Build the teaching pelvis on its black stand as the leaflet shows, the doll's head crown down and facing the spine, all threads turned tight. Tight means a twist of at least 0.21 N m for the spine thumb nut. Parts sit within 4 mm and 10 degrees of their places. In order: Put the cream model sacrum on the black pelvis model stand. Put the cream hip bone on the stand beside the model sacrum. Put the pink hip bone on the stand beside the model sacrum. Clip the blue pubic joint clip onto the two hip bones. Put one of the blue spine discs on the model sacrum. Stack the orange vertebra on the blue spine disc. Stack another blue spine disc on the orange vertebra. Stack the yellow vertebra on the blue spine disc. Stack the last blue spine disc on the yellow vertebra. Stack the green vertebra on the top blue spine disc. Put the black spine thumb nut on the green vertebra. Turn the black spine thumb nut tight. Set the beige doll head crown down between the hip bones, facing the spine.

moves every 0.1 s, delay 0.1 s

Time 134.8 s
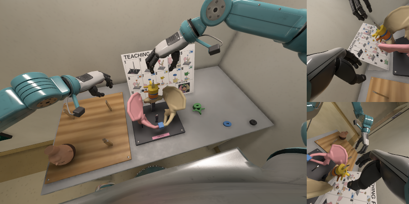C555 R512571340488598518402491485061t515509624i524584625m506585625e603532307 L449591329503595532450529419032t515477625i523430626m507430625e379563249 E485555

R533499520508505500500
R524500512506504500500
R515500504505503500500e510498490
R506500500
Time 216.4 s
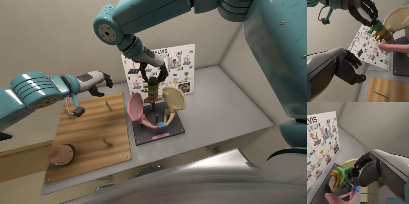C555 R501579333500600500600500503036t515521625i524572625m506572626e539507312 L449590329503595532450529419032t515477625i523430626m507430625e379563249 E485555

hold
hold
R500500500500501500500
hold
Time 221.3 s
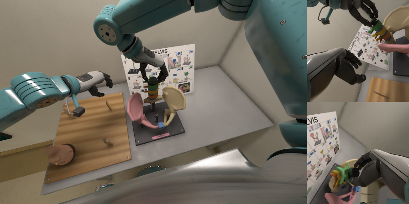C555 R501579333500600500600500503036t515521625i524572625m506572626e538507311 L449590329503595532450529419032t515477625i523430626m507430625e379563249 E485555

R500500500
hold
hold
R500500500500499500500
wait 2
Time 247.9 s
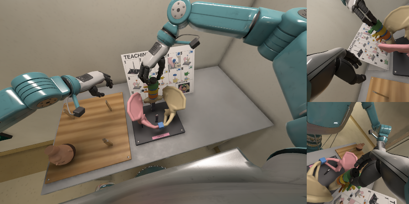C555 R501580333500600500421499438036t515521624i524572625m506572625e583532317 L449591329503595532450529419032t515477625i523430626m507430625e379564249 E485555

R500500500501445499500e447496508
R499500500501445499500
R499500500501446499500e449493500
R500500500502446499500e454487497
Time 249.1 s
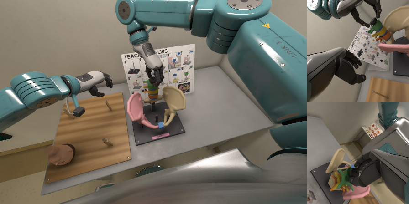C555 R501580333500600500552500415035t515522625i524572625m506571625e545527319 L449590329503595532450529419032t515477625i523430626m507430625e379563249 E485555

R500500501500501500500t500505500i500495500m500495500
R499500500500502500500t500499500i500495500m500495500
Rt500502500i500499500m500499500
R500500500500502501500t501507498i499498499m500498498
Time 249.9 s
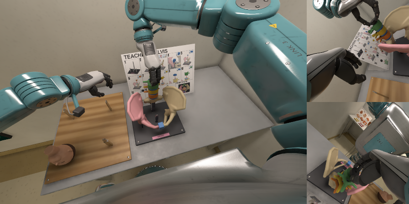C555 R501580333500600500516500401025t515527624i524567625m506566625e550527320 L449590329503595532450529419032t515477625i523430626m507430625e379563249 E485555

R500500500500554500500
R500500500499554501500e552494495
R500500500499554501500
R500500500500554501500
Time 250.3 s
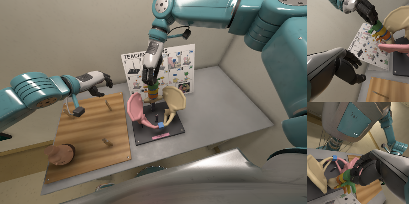C555 R501580333500600500441500420025t515527624i524566625m506566625e569526319 L449590329503595532450529419032t515477625i523430626m507430625e379563249 E485555

R500500500500554500500e544484484
R500500500500554501500
R499500500500549501500e523470482
R499499499500542501500
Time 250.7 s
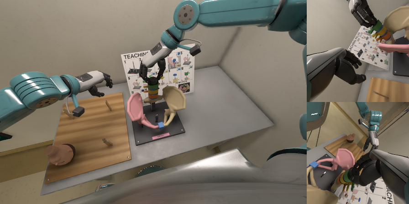C555 R501580333501600501401501486025t514527624i524566625m506566625e587519313 L449590329503595532450529419032t515477625i523430626m507430625e379563249 E485555

R499499500499537501500t503513497e496458484
R499500500499534501500e487455484
R500500500500531500500e484465488
R500500499500529499500e489484495
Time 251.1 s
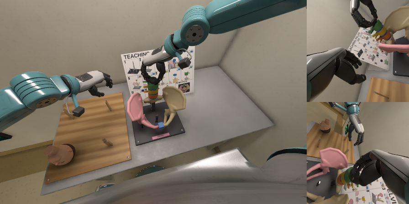C555 R501580333500600500408500538025t514527624i524566625m506566625e587503306 L449590329503595532450529419032t515477625i523430626m507430625e379563249 E485555

R499500499500530499500e496502503
R499500500500537500500t505513497e495516511
R499500500501546500500
R499500500501552500500
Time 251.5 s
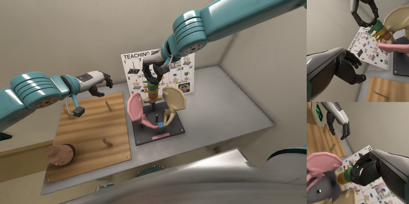C555 R501580333500600499431501572024t513527624i524566625m506567625e584501307 L449590329503595532450529419032t515477625i523430626m507430625e379563249 E485555

R499500500501554500500
R499500501500555500500e446493505
R499500501500555499500
R499500501500555499500e446498500
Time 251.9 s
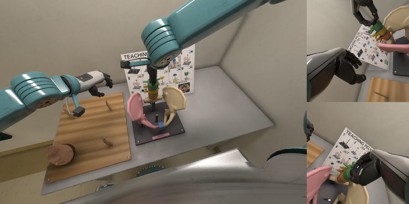C555 R501580333499600499511501599025t515527624i524566625m506566625e567499310 L449590329503595532450529419032t515477625i523430626m507430625e379563249 E485555

R499500501500555499500e449500497
R499500501500555499500
R499500501500555499500e463512500
R499500501500555499500
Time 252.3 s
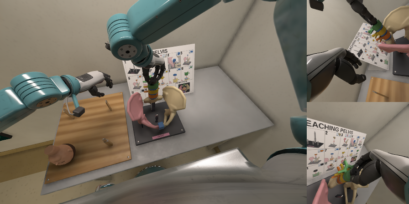C555 R501580333499600500579501561025t515527624i524566625m506566625e548500310 L449590329503595532450529419032t515477625i523430626m507430625e379563249 E485555

R499500500500553499500
R499500500499537499500
hold
hold
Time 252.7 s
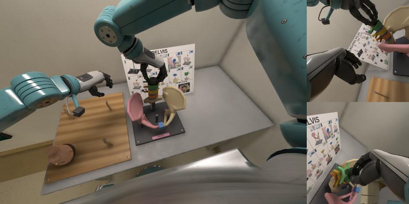C555 R501580333500600500600500504024t515527624i524566625m506566625e538506311 L449590329503595532450529419032t515477625i523430626m507430625e379563249 E485555

Rt504511497i499495499m500495499
R500500500500496500500t501505499i499498500m500498500
R500500500500477500500t500499500i500501500m500501500e506490497
R500500501500457500500
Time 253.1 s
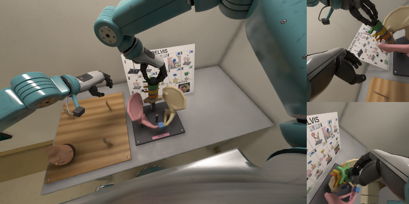C555 R501580333500600500600500510026t515526624i524567625m506566625e538506311 L449590329503595532450529419032t515477625i523430626m507430625e379563249 E485555

R500500501500448500500t500498500i500501500m500502500
R500500500499446500500t500498500i500502500m500502500e531494503
R500500499500446500500t499497500i500504500m500504500
R500500500500446500500i500503500
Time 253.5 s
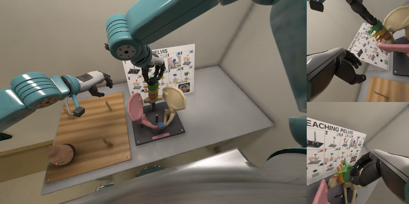C555 R501580333500600499565500576030t515524625i524569625m506569625e548501311 L449590329503595532450529419032t515477625i523430626m507430625e379563249 E485555

R500499500500446500500t500498500
R500500500500446500500i500501500
R500500500500446500500e553507497
R501500500500447500500i500501500
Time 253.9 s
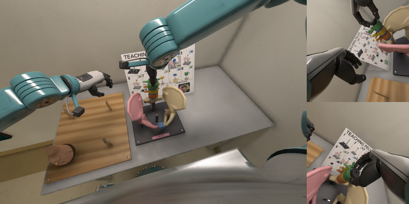C555 R501580333501600500490500600035t515521625i524571625m506572625e567501311 L449590329503595532450529419032t515477625i523430626m507430625e379563249 E485555

R501500500499450501500
R501501500499454501500e536512493
R500501501499458500500
R500500502500462500500
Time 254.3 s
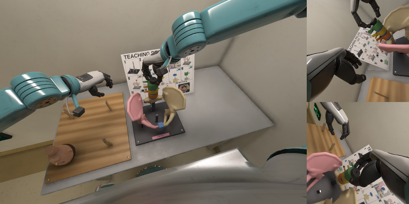C555 R501580332501600500427500568036t515521625i524572625m506572625e586506308 L449590329503595532450529419032t515477625i523430626m507430625e379563249 E485555

R500500502500464501500e513518502
R500500502500464501500e512534508
R500500501500463500500e508547513
R500500500500461500500e500549513
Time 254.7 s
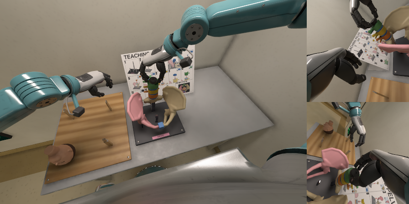C555 R501580333500600500402500521036t515521625i524572625m506572625e592514309 L449590329503595532450529419032t515477625i523430626m507430625e379563249 E485555

R500501500500456500500
R500501500500450500500
R500500500500446500500
R499500500501445500500
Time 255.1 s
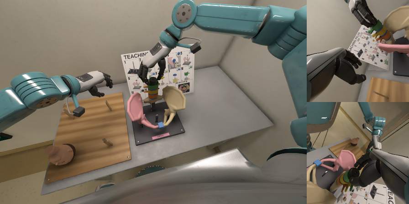C555 R501580333500600500411500455036t515521625i524572625m506572625e587531315 L449591329503595532450529419032t515477625i523430626m507430625e379563249 E485555

R499500500501445500500e450505512
R499501500501446499500e447495508
R500500501501446499500
R500500500501445499500e449493500
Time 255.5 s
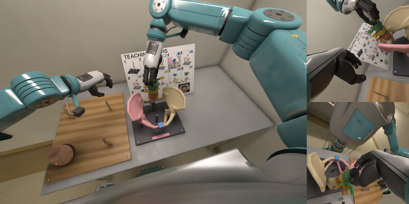C555 R501580333498600499461499408036t515521625i524572625m506572625e567533321 L449590329503595532450529419032t515477625i523430626m507430625e379563249 E485555

R500500500502445499500e453487497
R500500501502446498500e459479493
R500500501502461498500
hold
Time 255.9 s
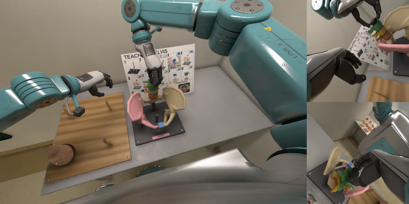C555 R501580333498600498539499408036t515521625i524572625m506572625e548529320 L449590329503595532450529419032t515477625i523430626m507430625e379563249 E485555

R501499501501496499500
hold
hold
R500500500501501500500t500502500i500499500m500499500
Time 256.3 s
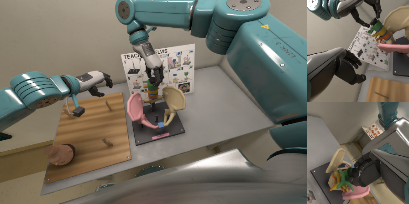C555 R501580333500600499553499415036t515521625i524572625m506572625e545527319 L449590329503595532450529419032t515477625i523430626m507430625e379563249 E485555

Rt500506500i500495500m500495500
R500500501500502500500
Rt500505500i500495500m500495500
R500501500500501500500t500499500i500495500m500495500
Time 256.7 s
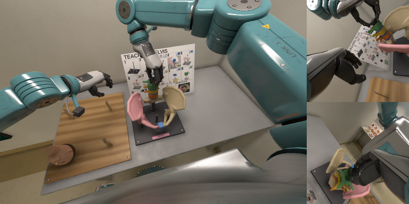C555 R501580333500600500551500414028t515525625i524568625m506568625e545527319 L449590329503595532450529419032t515477625i523430626m507430625e379563249 E485555

R500501500500505500500t500503499i499498499m500499499
R500500500500523500500t501509498i499497499m500498499e512499502
R500500500500542500500t502514496i499496498m500496498
R501500500500551500500t502515496i499494498m500495498e540500503
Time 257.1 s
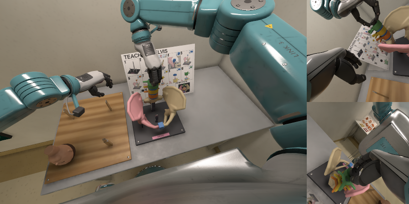C555 R501580333500600500538500408027t514526624i524567625m506567625e547527320 L449590329503595532450529419032t515477625i523430626m507430625e379563249 E485555

R501500500500553500500m500494498
R500500499500554501500t502513497i499494499e549496499
R500500499500554501500t503513497
R501499499499553501500e552493490
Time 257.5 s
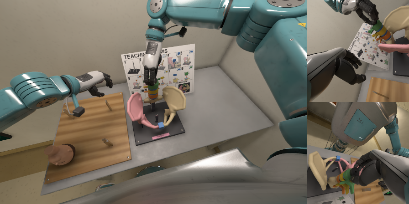C555 R501580333500600501454501411025t514527624i524567625m507566625e565527320 L449590329503595532450529419032t515477625i523430626m507430625e379563249 E485555

R500500499499553501500
R500500499500554501500e542481484
R500500499500552501500
R500500499500546501500
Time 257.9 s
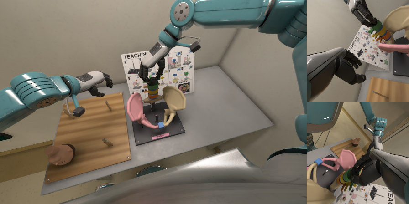C555 R501580333501600501408501461025t514527624i524567625m507566625e585522315 L449590329503595532450529419032t515477625i523430626m507430625e379563249 E485555

R500500499500540501500e508465484
R499500499500537501500
R500499499500533500500e488460486
R500500498500530500500e488472490
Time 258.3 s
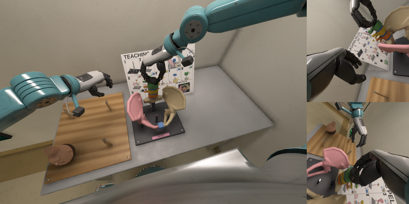C555 R501580333500600500404500528025t514527624i524567625m507566625e589507308 L449590329503595532450529419032t515477625i523430626m507430625e379563249 E485555

R499500498500528500500e493489497
R499501498500532499500e497508506
R499500499500540499500e492514511
R499500500501547500500t505513497
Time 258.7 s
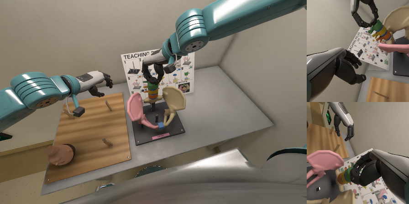C555 R501580333501600499427501568025t513527624i524567625m507567625e586502306 L449590329503595532450529419032t515477625i523430626m507430625e379563249 E485555

R499500500501551500500
R499500500501553500500e452489507
R499500500501553500500
R498500500501553499500e446493502
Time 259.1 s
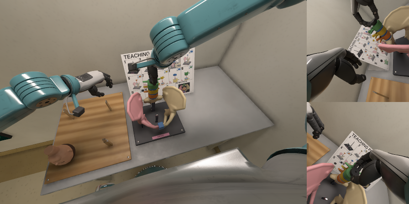C555 R501580333499600499493501600025t515527624i524567625m507566625e573502310 L449590329503595532450529419032t515477625i523430626m507430625e379563249 E485555

R498500500500554499500
R499500500500554499500
R499500501500553499500e460508500
R499500501500553499500
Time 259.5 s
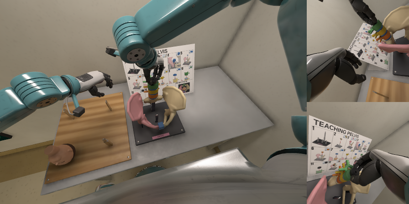C555 R501580333499600500566501575025t515527624i524567625m507566625e553501312 L449590329503595532450529419032t515477625i523430626m507430625e379563249 E485555

R499500501500554499500e468510498
R499500501500547499500
R499500501500527499500
hold
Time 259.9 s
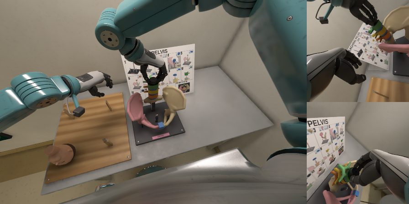C555 R501580333500600500599500515025t515527624i524567625m507566625e540505311 L449591329503595532450529419032t515477625i523430626m507430625e379564249 E485555

R500500501500501500500
hold
Rt502509498i500496499m499497499
Rt501502500i500499500m500499500
R500500501500492500500t500499500i500501500m500501500
R500500501500472500500t500499500i500502500m501501500
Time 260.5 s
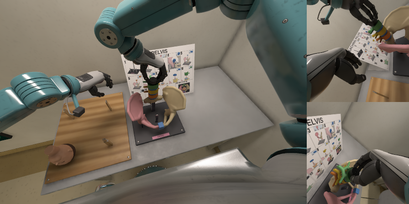C555 R501580333500600500599500511026t514526624i524567625m506567625e539506312 L449590329503595532450529419032t515477625i523430626m507430625e379563249 E485555

R500500501500454500500t500498500i500502500m500502500e518485497
R500500499499447499500t500498500i500503500m500503500
R500500499500445499500t500496500i500503500m500504500e536496504
R500500500500445500500m500503500
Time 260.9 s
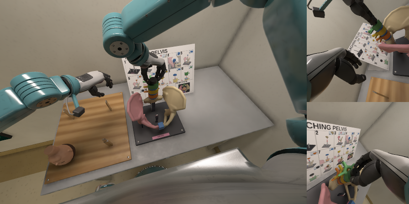C555 R501580333500600500578500563031t514524624i524570625m506569625e546501311 L449590329503595532450529419032t515477625i523430626m507430625e379563249 E485555

R500500500500446501500
R500499500500447500500t501500500
R500499499500447500500e551505497
R500500500499446500500
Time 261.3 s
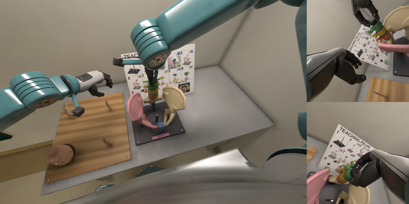C555 R501580333501600500508500600036t514521624i524572625m506572625e566502312 L449590329503595533450529419032t515477625i523430626m507430625e379563249 E485555

R501500501499447500500e549512493
R501500501500452501500
R501500501500457501500
R500501501499461500500
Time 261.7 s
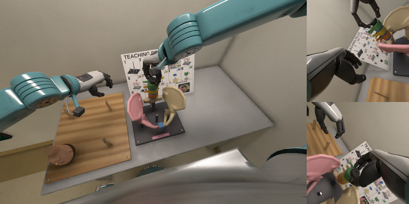C555 R501580332501600500436500577036t515522624i524572625m506572625e585507309 L449590329503595532450529419032t515477625i523430626m507430625e379563249 E485555

R500500502499463500500
R500500502500465501500e509525505
R499499501500464501500e510542510
R500500500500460500500e501548513
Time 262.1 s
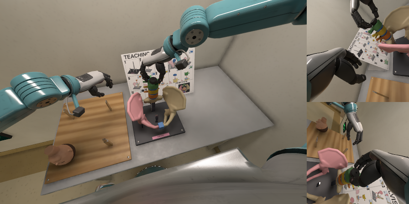C555 R501580333500600500405500532036t515522624i524572625m506572625e592513309 L449590329503595532450529419032t515477625i523430626m507430625e379563249 E485555

R501501501500457500500e491542513
R501501500500453500500
R500501500501449500500
R499501500501446500500
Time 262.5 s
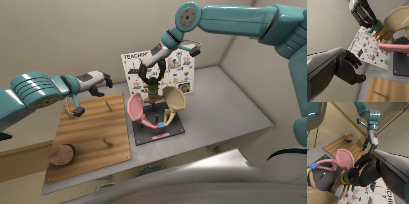C555 R501580333500600500404500471036t515522624i524572625m506572625e588531315 L449590329503595533450529419032t515477625i523430626m507430625e379564249 E485555

R499500500500445500500e451506513
R499500500500445499500
R499500500501445499500e445494506
R500500500502445499500
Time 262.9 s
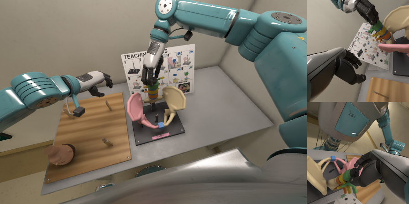C555 R501580333499600499454499411036t515522624i524572625m506572625e569535320 L449590329503595532450529419032t515477625i523430626m507430625e379563249 E485555

R500500501502446499500e451485498
R500500501502446499500e456479495
R500499501502448499500e466476492
R501499501502465498500
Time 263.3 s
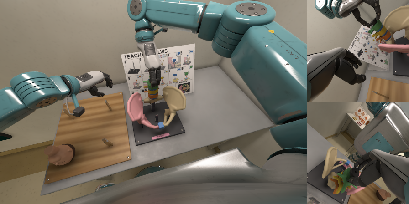C555 R501580333498600499532499405036t515522624i524572625m506572625e549529320 L449590329503595532450529419032t515477625i523430626m507430625e379563249 E485555

R501499501501486498500
hold
R500501501501500500500
hold
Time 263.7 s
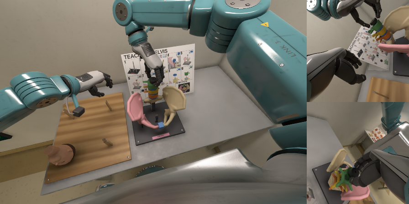C555 R501580333500600499560499420036t515522624i524572625m506572625e544526319 L449590329503595532450529419032t515477625i523430626m507430625e379563249 E485555

Rt500503500i500498500m500498500
Rt500505500i500495500m500495500
R500500500500501500500t500505500i500495500
R500500500500502500500t500505500i500495500m500495500
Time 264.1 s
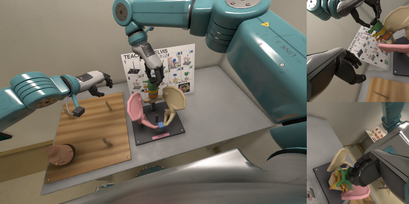C555 R501580333500600500560500420031t515524624i524570625m506570625e544526319 L449590329503595532450529419032t515477625i523430626m507430625e379563249 E485555

Rt500499500i500499500m500495500
R500500500500501500500t500502499i500498499m500499499
R500500500500504500500t501508498i499496499m500497499
R500500500500518500500t501514497i499494499m500496498e508498501
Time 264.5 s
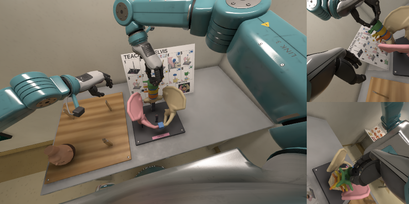C555 R501580333500600500558500419028t515524625i524568626m507567626e544526319 L449590329503595532450529419032t515477625i523430626m507430625e379563249 E485555

R500500500500535500500t501514497i499494499m500494498
R500500500500544500500i499493499
R500500500500545500500t502513497i499493498m499494498e534500503
R500500500500545500500
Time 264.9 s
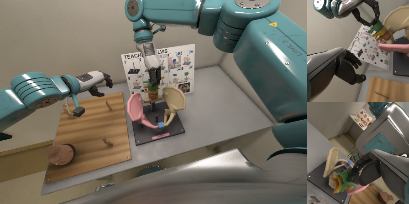C555 R501580333500600500518500402025t514527624i524567626m507567625e551527320 L449590329503595532450529419032t515477625i523430626m507430625e379563249 E485555

R500500500500544500500e540496499
R500499500499529501500
R500499499499511501500
hold
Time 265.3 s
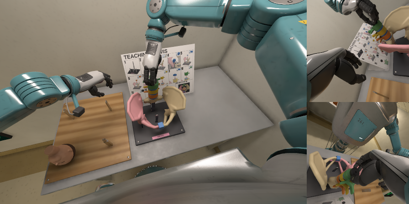C555 R501580333500600500462500408025t514526624i524566625m506566625e565526320 L449590329503595533450529419032t515477625i523430626m507430625e379563249 E485555

R500500499500500500500
hold
R500499499500501500500t503517495i499492498m500493497
R500500500500511500500t504529490i498486496m500488495
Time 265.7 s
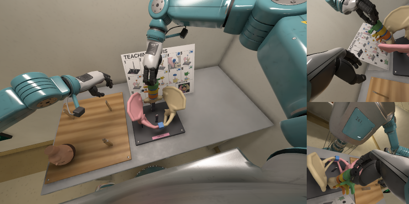C555 R501580333500600500460500409025t514526624i524566625m506566625e566526320 L449591329503595532450529419032t515477625i523430626m507430625e379564249 E485555

R500500500500524500500t506540482i497480493m499482492
R500499499500531500500e529493494
R500499499500533500500t506540482i497480493m500482492
R500499499500533500500i497479493
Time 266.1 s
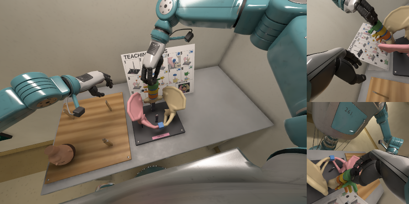C555 R501580333500600500439500421023t514528624i524566625m505565625e574524318 L449591329503595532450529419032t515477625i523430626m507430625e379564249 E485555

R500499499500531501500m500483492e526488490
R500499498500520501500
R500499499500508500500t510540481i495481493
hold
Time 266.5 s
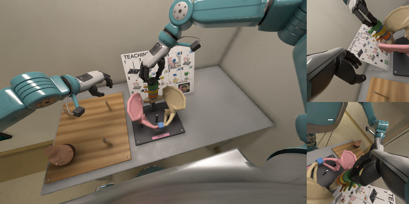C555 R501580333500600500410500457022t511528624i526564625m506565625e584520315 L449590329503595532450529419032t515477625i523430626m507430625e379563249 E485555

hold
R499499499500513500500
R499500499500527500500
R499500499500532500500e512478488
